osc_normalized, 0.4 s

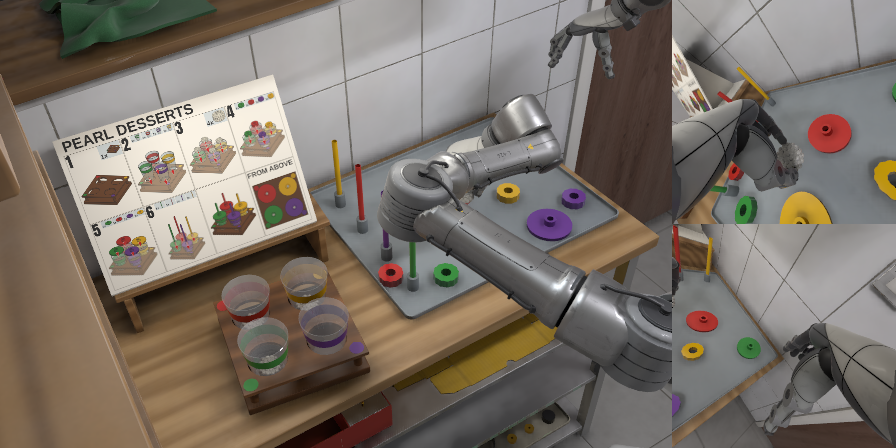R 674 -274 246, 0 0 -100, 94 34 0, 104, tips 9 -10 133, 25 112 135, 6 113 135, -11 113 131. L 655 63 103, 1 0 -100, -82 -58 -1, 27, tips 13 -19 134, 16 -77 136, 7 -48 74, -10 -44 66. Base. Camera -228 864 1112, 64 -36 -68, -55 -83 -8

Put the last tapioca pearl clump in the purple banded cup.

[0.000, 0.000, 0.000, 0.000, 0.000, 0.000, -1.00, 0.000, 0.000, 0.000, 0.000, 0.000, 0.000, 0.000, 0.000, 0.000, 0.000, 0.000, 0.000, -0.053, 0.246, 0.439, 0.000, 0.000, 0.000, 0.77, 0.000, 0.000, 0.000, 0.000, 0.000, 0.000, 0.000, 0.000, 0.000, 0.000, 0.000, 0.000, 0.000, 0.000, 0.000]
